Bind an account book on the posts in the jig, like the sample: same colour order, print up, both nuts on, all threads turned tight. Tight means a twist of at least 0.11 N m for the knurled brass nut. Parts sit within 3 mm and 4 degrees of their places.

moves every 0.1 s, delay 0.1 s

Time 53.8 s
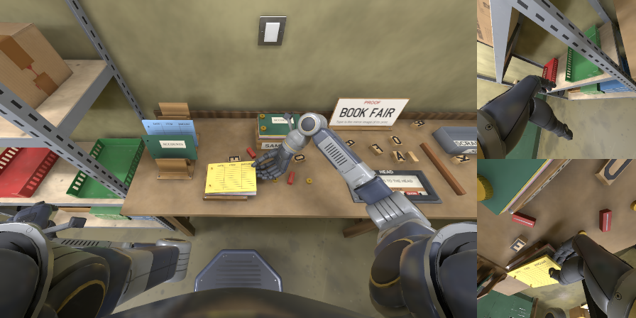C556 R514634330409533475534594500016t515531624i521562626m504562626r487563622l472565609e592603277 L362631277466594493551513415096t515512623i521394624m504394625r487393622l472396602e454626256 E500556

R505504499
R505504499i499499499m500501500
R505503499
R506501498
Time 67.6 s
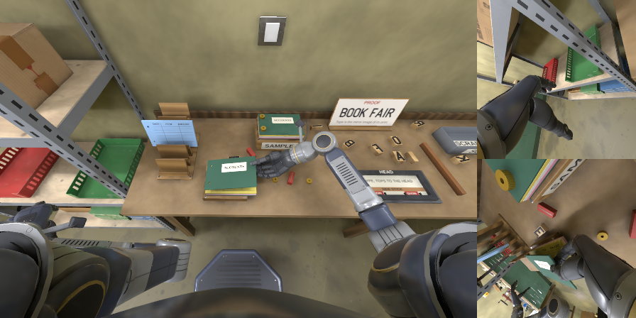C556 R511628330402500480496598521000t514539624i517554624m505551625r488547619l472550609e592612261 L362632277466594493551513415096t515512623i521394624m504394625r487393622l472396602e454626256 E500556

R500504499
R500504498
R500503498
R500502498
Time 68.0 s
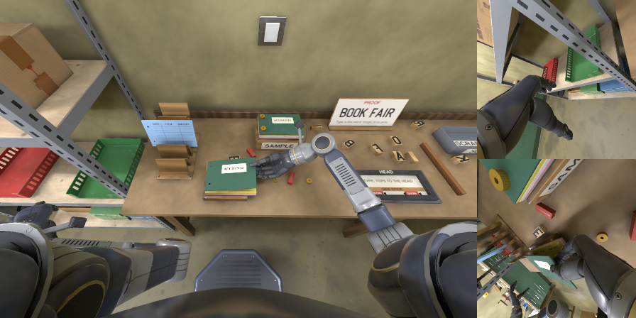C556 R511630329402500480495598521000t514539624i517553624m505552625r488547619l472550609e592612261 L362632277466594493551513415096t515512623i521394624m504394625r487393622l472396602e454626256 E500556

R500501497
R500500496
hold
R501500500
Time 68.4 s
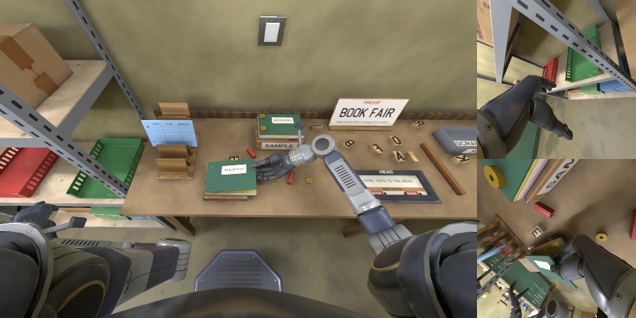C556 R511630329402500480495598521000t514539624i517553624m505552625r488547619l472550609e592613260 L362632277466594493551513415096t515512623i521394624m504394625r487393622l472396602e454626256 E500556

R501500501
R501500502
R500500502i503482492r500499500
R500500502
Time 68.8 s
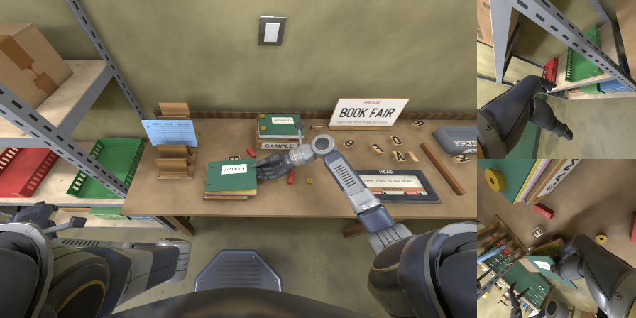C556 R511631329402500480495598521000t514539624i517553624m505552625r488547619l472550609e592613260 L362632277466594493551513415096t515512623i521394624m504394625r487393622l472396602e454626256 E500556

R500500501
hold
R500500499
R500500497
R500500496
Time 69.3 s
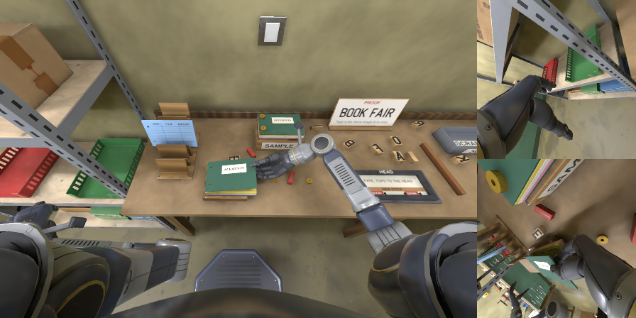C556 R511631330402500480495598521000t514539624i517553625m505551625r488547619l472550609e591612261 L362632277466594493551513415096t515512623i521394624m504394625r487393622l472396602e454626256 E500556

R499500495
R499500496
R500500497
R500501499
